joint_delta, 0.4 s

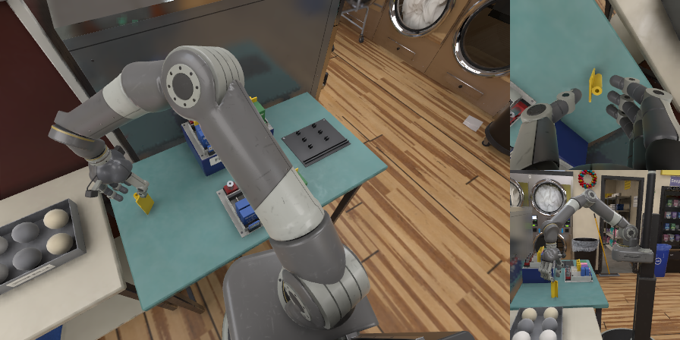R joints -21 49 38 85 -53 72 -16, 491 430 998, -3 -6 -100, 46 89 -7, 46, tips 0 -36 176, 30 34 178, 0 33 179, -30 34 178. Torso joints 847. Base. Head -14 56. Camera 9 139 1704, 54 -14 -83, -25 -97 0

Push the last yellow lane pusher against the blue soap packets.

R498520491498497479508477t500516497i500489499m500487498r500488499 B500500500
